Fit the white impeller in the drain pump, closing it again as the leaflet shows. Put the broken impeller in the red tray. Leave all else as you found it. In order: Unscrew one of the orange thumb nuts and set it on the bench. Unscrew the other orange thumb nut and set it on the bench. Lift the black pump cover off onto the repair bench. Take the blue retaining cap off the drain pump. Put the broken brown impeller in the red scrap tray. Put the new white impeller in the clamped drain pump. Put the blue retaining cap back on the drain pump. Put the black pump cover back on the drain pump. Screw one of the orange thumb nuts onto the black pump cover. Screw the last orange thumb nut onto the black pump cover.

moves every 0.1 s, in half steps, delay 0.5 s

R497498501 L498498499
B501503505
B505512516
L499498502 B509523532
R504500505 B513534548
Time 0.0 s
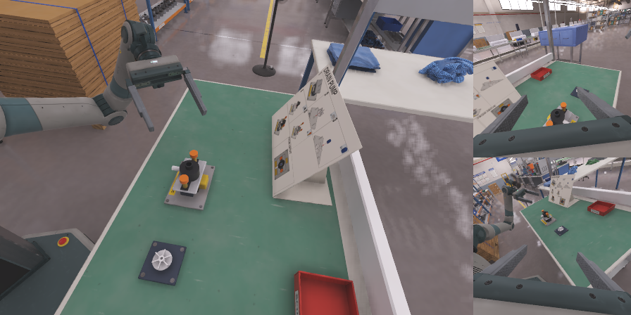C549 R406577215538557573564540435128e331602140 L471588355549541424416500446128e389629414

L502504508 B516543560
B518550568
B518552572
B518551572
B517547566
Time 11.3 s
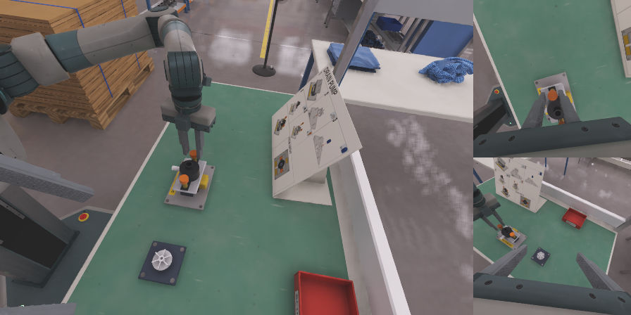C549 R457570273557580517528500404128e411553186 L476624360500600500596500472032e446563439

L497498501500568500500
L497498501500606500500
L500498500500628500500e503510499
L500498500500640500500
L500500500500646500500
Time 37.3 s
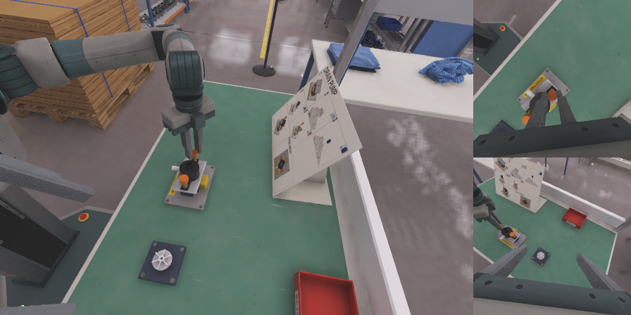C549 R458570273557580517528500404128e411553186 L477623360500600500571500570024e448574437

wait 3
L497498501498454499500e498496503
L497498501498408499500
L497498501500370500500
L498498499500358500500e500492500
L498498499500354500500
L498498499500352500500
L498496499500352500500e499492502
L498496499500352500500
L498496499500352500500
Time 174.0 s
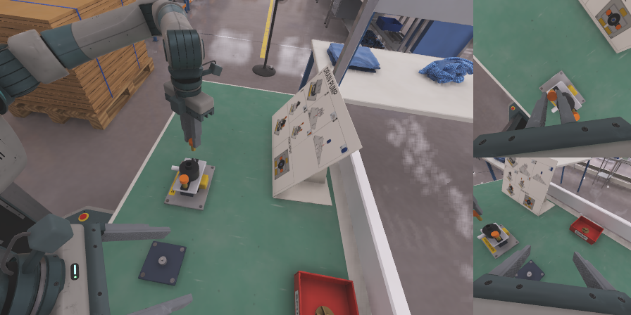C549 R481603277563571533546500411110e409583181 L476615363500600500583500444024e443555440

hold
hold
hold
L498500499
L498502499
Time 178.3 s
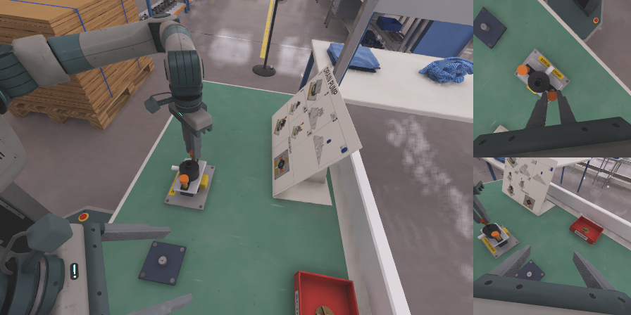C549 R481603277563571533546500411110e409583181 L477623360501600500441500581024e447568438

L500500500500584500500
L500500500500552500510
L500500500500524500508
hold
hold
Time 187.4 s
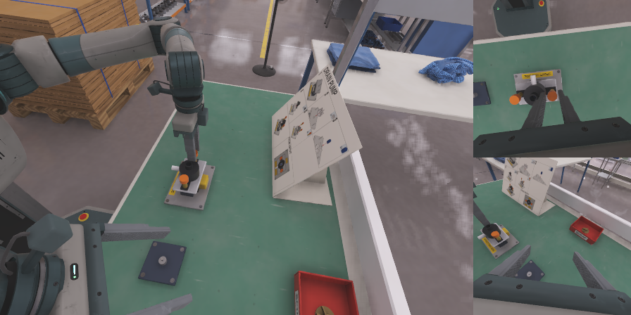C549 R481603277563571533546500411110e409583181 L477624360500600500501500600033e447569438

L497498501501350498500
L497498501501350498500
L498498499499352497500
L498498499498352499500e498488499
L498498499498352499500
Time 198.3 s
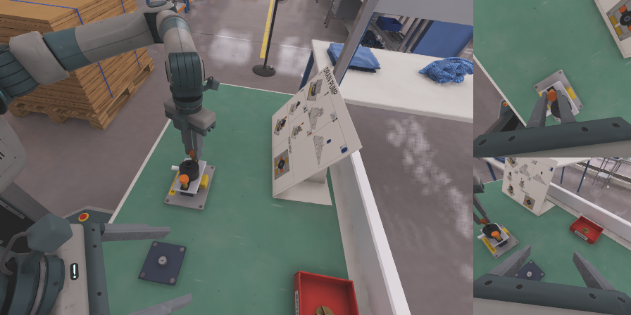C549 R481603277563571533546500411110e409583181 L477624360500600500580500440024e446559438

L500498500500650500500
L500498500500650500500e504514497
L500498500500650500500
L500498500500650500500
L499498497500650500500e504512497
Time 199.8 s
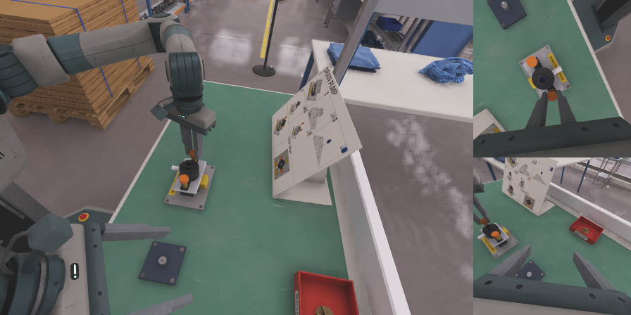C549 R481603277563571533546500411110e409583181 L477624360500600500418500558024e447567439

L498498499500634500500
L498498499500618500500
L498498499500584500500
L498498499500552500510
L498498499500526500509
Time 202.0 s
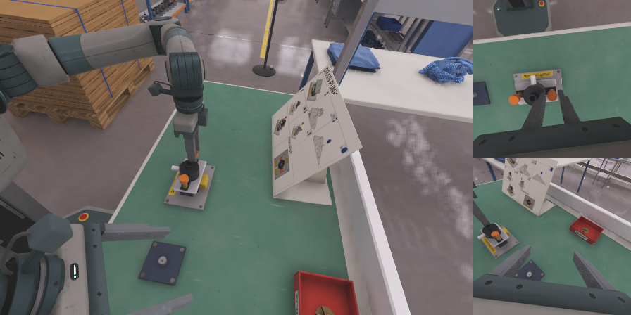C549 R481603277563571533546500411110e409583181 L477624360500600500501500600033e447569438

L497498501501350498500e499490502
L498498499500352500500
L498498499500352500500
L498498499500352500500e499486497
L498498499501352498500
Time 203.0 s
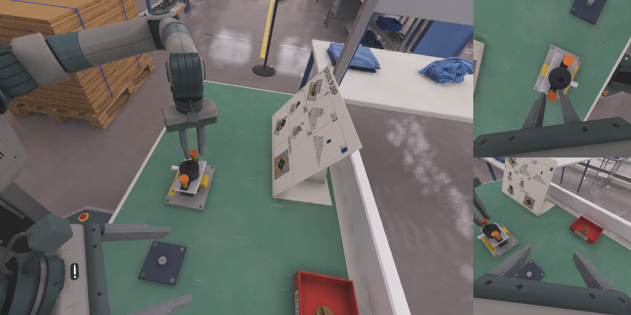C549 R481603277563571533546500411110e409583181 L477624360500600500413500451033e447565438

L498498499500350500500
L498498499500352500500
L498498499500354500500
L499498502500366500500e500488496
L497498501500384500500
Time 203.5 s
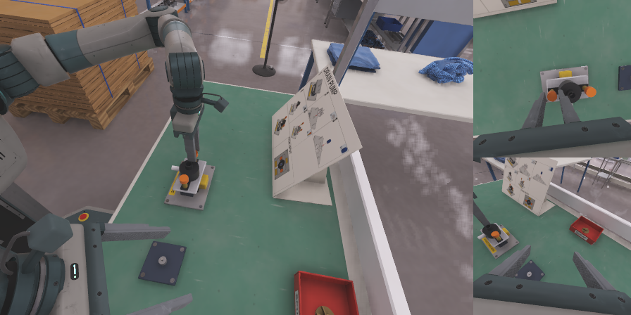C549 R481602277563571533546500411110e409583181 L477624360500600500499500400033e446563439

L497498501500416500500
L498498499500448500500
hold
hold
hold
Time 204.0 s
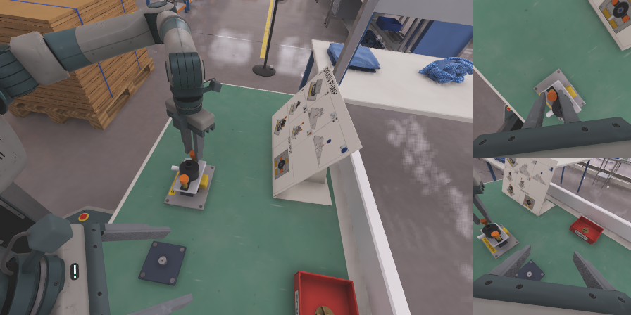C549 R481603277563571533546500411110e409583181 L477624360500600500584500446033e445560439

L497498501500498500483
hold
hold
hold
hold
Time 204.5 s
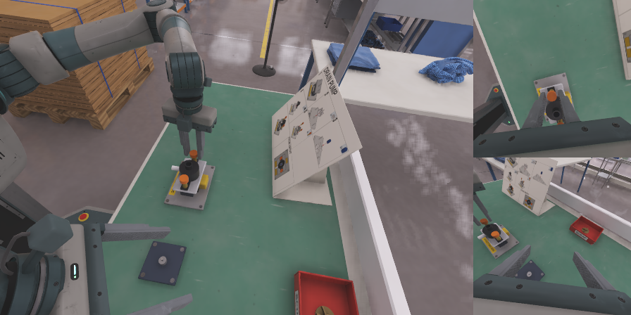C549 R481603277563571533546500411110e409583181 L477624360500600500596500474033e445559439

hold
L500498500501534498500
L500498500501568498500
L500498500500606500500e505510496
L500498500500628500500
L500498500500640500500
L500498500500646500500e504512497
L500498500500648500500
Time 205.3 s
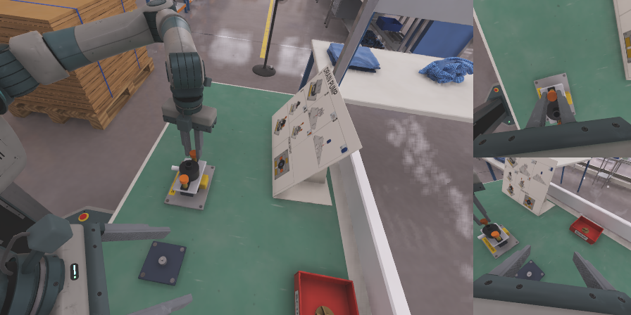C549 R481603277563571533546500411110e409583181 L477624360500600500596500471024e445559439

L500498500500650500500
L500498500500650500500
L500498500500648500500e504510497
L500498500500648500500
L500498500500648500500
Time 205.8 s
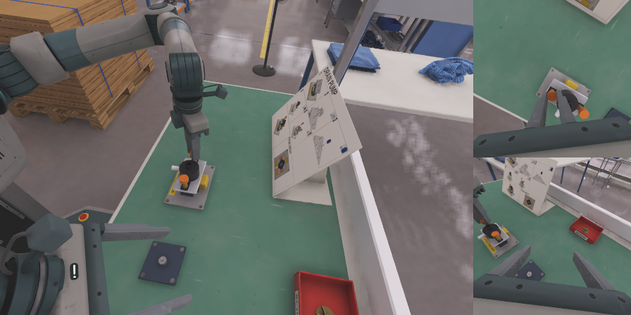C549 R481603277563571533546500411110e409583181 L477624360500600500541500409024e446561439

L500498500500650500500
L498498499500650500500
L498498499500650500500e503512499
L498498499500648500500
L498498499500648500500
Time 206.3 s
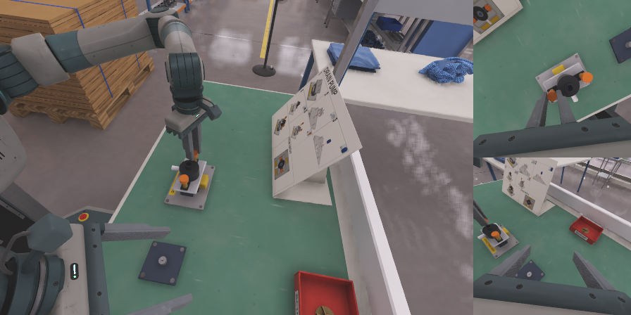C549 R481602277563571533546500411110e409583181 L477624360500600500442500419024e446563439

L498498499500648500500
L498498499500650500500e504508493
L498498499502650501500
L498498499502648501500
L500498500502648501500
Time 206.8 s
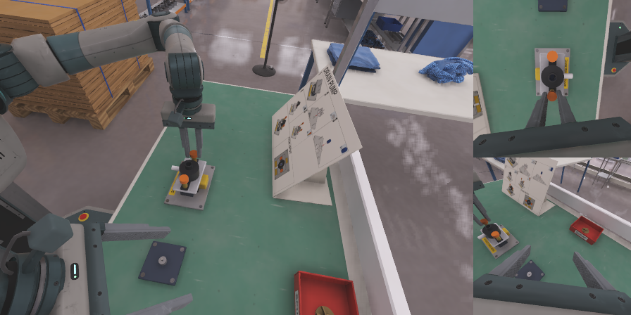C549 R481603277563571533546500411110e409583181 L477624360500600500401500510024e447566439

L500498500502648501500e505512496
L500498500502646501500
L500498500500636500500
L498498499500618500500e503502495
L497498501500586500500
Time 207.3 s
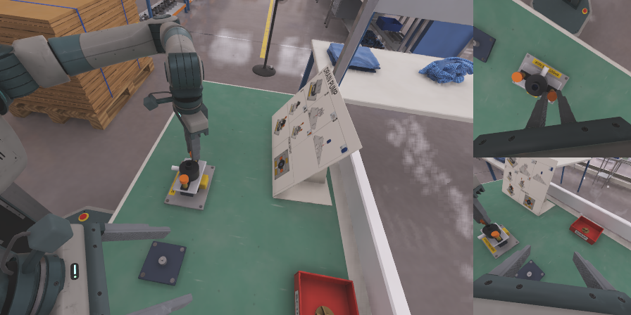C549 R481603277563571533546500411110e409583181 L477624360501600500459500591024e447568439

L497498501500554500500
L497498501500528500500
hold
hold
hold
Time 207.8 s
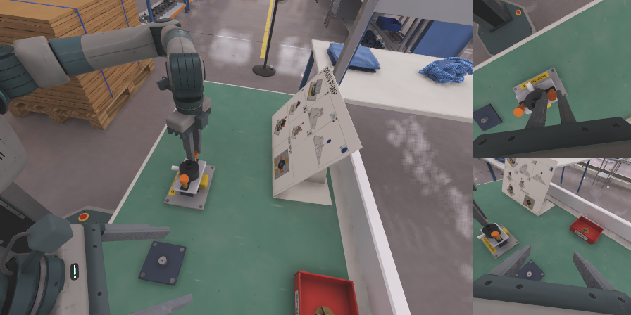C549 R481603277563571533546500411110e409583181 L477624360500600500552500585024e447570438

L497498501500502500490
hold
hold
hold
hold
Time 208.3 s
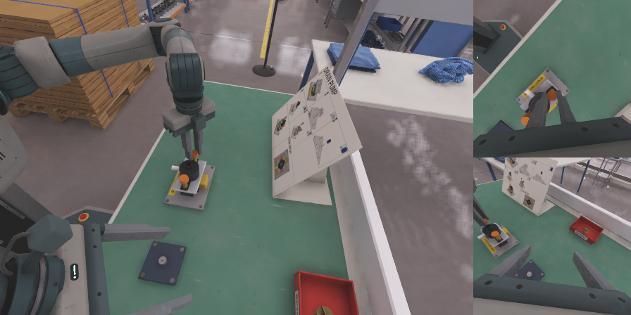C549 R481603277563571533546500411110e409583181 L477624360500600500571500571024e447570438

L497498501500500500515
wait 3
L499490502
L497476501
L498462499497484498500
L500458496490454494500
L501458494481420494500
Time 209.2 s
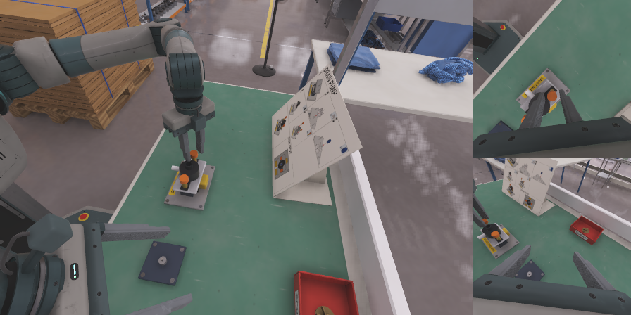C549 R481603277563571533546500411110e409583181 L477624360500600500571500571038e447570438

L501458494472392493500
L501456494465378497500
L501454494461372501500e459492553
L496456495457372508500
L492458498454372513500
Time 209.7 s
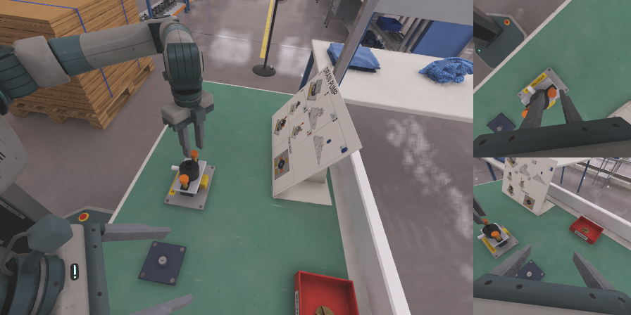C549 R481603277563571533546500411110e409583181 L477619359502600497561501580038e447568439

L487462499450374520540
L483464502447376525540
L477468503444378531540e437508563
L474468506442380534532
L470470509439384539500
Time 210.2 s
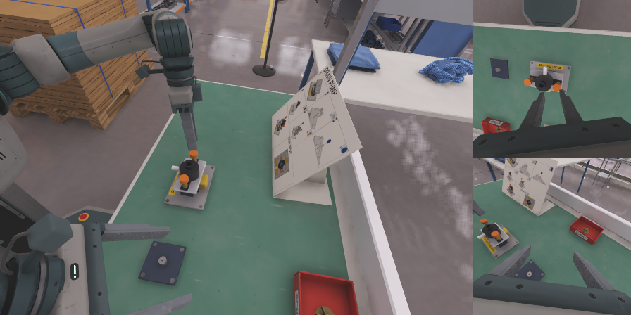C549 R481603277563571533546500411110e409583181 L477611358513597478480524595038e439567448

L469472510436386545500
L469474510438396546500
L472478510442410543500
L476482507452430537500
L481486505463450530500
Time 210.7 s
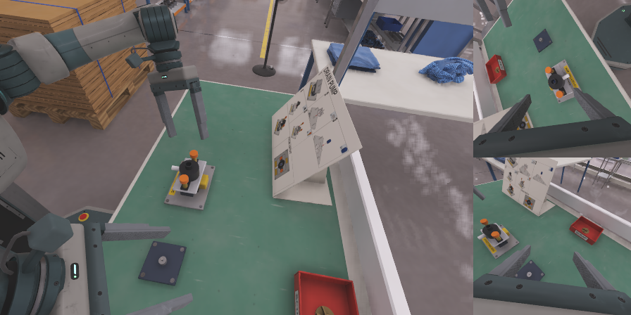C549 R481602277563571533546500411110e409583181 L474604359524588459414539532110e428568461

L487490502476468519500
hold
L497496498495494504500
L497498498
hold
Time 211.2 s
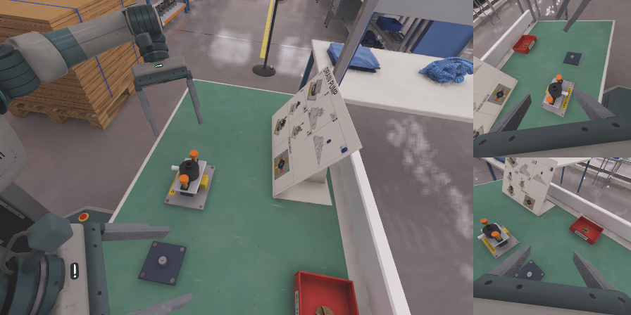C549 R481603277563571533546500411110e409583181 L468600361533576444409509460110e413572472

hold
hold
hold
hold
hold
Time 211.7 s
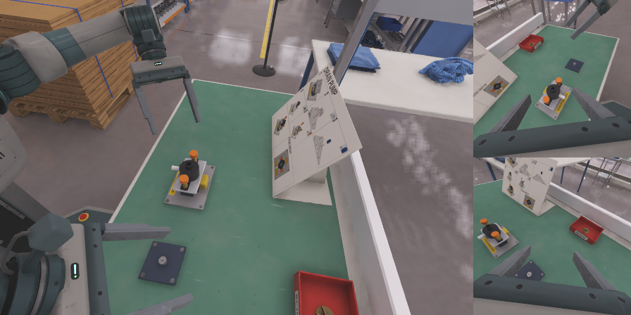C549 R482603277563571533546500411110e409583181 L467599361534574441413500450110e409572474

hold
hold
hold
hold
hold
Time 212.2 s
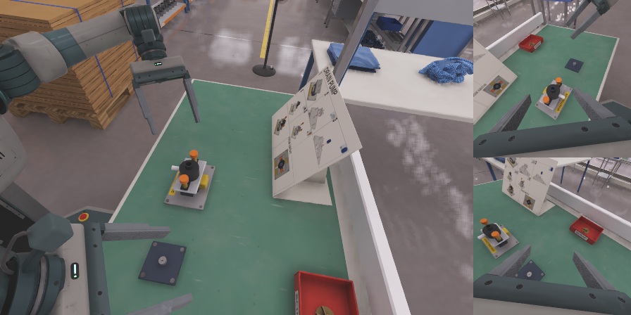C549 R481603277563571533546500411110e409583181 L467599361533574441413500450110e409572474

hold
hold
hold
hold
hold
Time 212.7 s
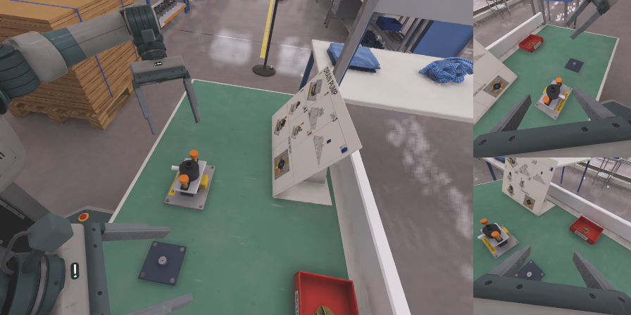C549 R481603277563571533546500411110e409583181 L467599361533574441413500450110e409572474

done
